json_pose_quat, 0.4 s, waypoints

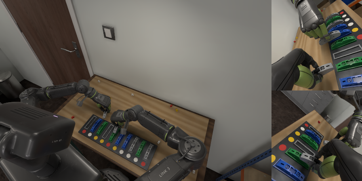R 355 68 94, 1 6 -100, -22 97 6, 2, tips 15 35 124, 16 61 125, 7 45 63, -10 41 57, -22 41 52. L 389 197 94, 0 -4 -100, -43 90 -4, 2, tips 15 -34 124, 16 -60 125, 6 -44 64, -10 -41 57, -22 -41 52. Base. Camera 78 -280 883, 53 40 -74, 59 -80 -1
{"right": {"position": [0.355, 0.068, 0.094], "rotation": [0.007, -0.112, 0.993, 0.029], "gripper": 0.002, "thumb": [0.015, 0.035, 0.124], "index": [0.016, 0.061, 0.125], "middle": [0.007, 0.045, 0.063], "ring": [-0.010, 0.041, 0.057], "little": [-0.022, 0.041, 0.052]}, "left": {"position": [0.389, 0.197, 0.094], "rotation": [0.002, 0.221, -0.975, 0.020], "gripper": 0.002, "thumb": [0.015, -0.034, 0.124], "index": [0.016, -0.060, 0.125], "middle": [0.006, -0.044, 0.064], "ring": [-0.010, -0.041, 0.057], "little": [-0.022, -0.041, 0.052]}, "base": [0.000, 0.000, 0.000]}

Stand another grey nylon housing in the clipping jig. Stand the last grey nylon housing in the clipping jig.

{"right": {"position": [0.318, 0.109, 0.094], "rotation": [0.008, -0.072, 0.997, 0.032], "gripper": 0.000, "thumb": [0.017, 0.052, 0.118], "index": [0.019, 0.044, 0.119], "ring": [-0.010, 0.043, 0.056], "little": [-0.022, 0.042, 0.051]}, "left": {"position": [0.309, 0.238, 0.094], "rotation": [0.009, 0.125, -0.992, 0.020], "gripper": 0.000, "thumb": [0.017, -0.051, 0.119], "index": [0.019, -0.044, 0.119], "middle": [0.006, -0.045, 0.063], "ring": [-0.010, -0.043, 0.055], "little": [-0.022, -0.042, 0.051]}, "base": [0.000, -0.001, 0.000]}
